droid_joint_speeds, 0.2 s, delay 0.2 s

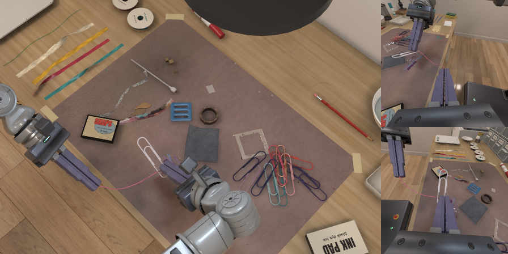R joints 5 84 112 53 -91 89, 655 -29 89, 5 80 -60, 100 -6 0, 1. L joints 9 10 33 56 -89 99, 525 49 99, 16 -81 -56, -96 -27 12, 1. Torso joints 494. Camera 405 -339 1046, 33 32 -89, 71 -71 1

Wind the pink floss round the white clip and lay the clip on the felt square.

[0.04, -0.020, -0.020, 0.20, -0.04, -0.02, 0.96, -0.01, 0.106, 0.105, -0.44, -0.16, -0.36, 0.94, -0.002]
